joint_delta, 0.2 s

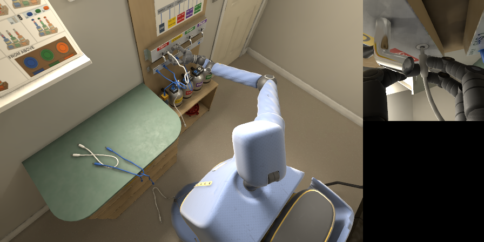R joints 48 64 -65 79 25 45 -72, 943 -465 1029, 59 76 28, -14 43 -89, 5, tips 0 -16 158, 15 13 161, -15 11 160. Torso joints 641. Base. Camera 152 232 1950, 32 -36 -88, -69 -72 5

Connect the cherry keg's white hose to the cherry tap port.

R503497499495497500500495t500514493i500486492m500488493 B500500500
